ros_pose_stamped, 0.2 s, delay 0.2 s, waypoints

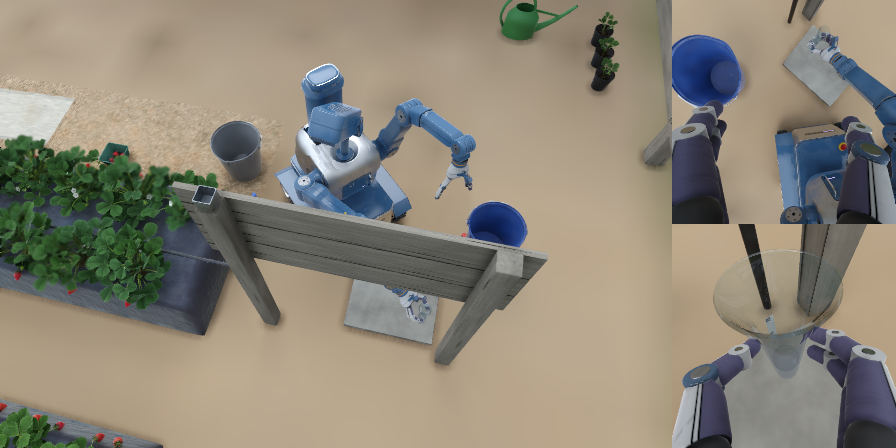R 785 -25 139, 74 29 -60, 35 -94 -1, 52, tips 0 -35 145, 12 34 146, -12 34 146. L 527 243 656, 21 -14 -97, -15 -98 11, 126, tips 0 75 145, 12 -74 147, -12 -74 147. Camera 1193 -648 2342, -42 21 -88, 52 85 -4
right_pose: {position: {x: 0.7848, y: -0.0253, z: 0.1388}, orientation: {x: -0.881, y: -0.160, z: -0.437, w: 0.083}}
right_gripper: {position: 0.0517}
right_thumb: {thumb_x: 0.0000, thumb_y: -0.0350, thumb_z: 0.1453}
right_index: {index_x: 0.0115, index_y: 0.0338, index_z: 0.1464}
right_middle: {middle_x: -0.0115, middle_y: 0.0338, middle_z: 0.1464}
left_pose: {position: {x: 0.5267, y: 0.2429, z: 0.6563}, orientation: {x: 0.990, y: -0.068, z: 0.109, w: 0.062}}
left_gripper: {position: 0.1261}
left_thumb: {thumb_x: 0.0000, thumb_y: 0.0751, thumb_z: 0.1454}
left_index: {index_x: 0.0115, index_y: -0.0741, index_z: 0.1465}
left_middle: {middle_x: -0.0115, middle_y: -0.0741, middle_z: 0.1465}

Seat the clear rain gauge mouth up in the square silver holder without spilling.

right_pose: {position: {x: 0.7847, y: -0.0254, z: 0.1397}, orientation: {x: -0.880, y: -0.161, z: -0.438, w: 0.084}}
right_gripper: {position: 0.0401}
right_thumb: {thumb_x: 0.0000, thumb_y: -0.0284, thumb_z: 0.1453}
right_index: {index_x: 0.0115, index_y: 0.0270, index_z: 0.1465}
right_middle: {middle_x: -0.0115, middle_y: 0.0270, middle_z: 0.1465}
left_pose: {position: {x: 0.5270, y: 0.2429, z: 0.6569}, orientation: {x: 0.990, y: -0.068, z: 0.109, w: 0.062}}
